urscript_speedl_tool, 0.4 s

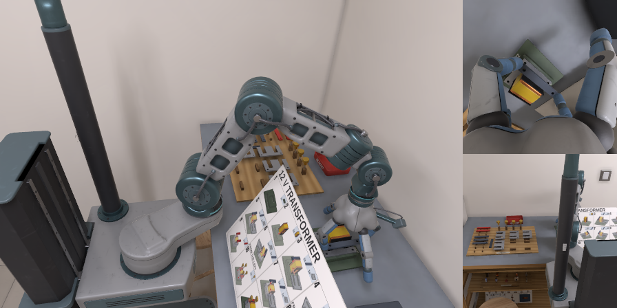R 321 679 515, 0 100 -3, -98 -1 -19, 93, tips 0 -55 158, 112 0 147, 0 56 158, -112 0 147. Base. Camera 764, 1 60 80, 100 -2 0

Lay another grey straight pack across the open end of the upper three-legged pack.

speedl(in_tool([-0.001, -0.001, 0.040, 0.00, 0.00, 0.00]), a=5)
rq_move(131)
set_thumb([0.000, 0.000, 0.000])
set_index([0.000, 0.000, 0.000])
set_middle([0.000, 0.000, 0.000])
set_ring([0.000, 0.000, 0.000])
set_base([0.000, 0.000, 0.000])
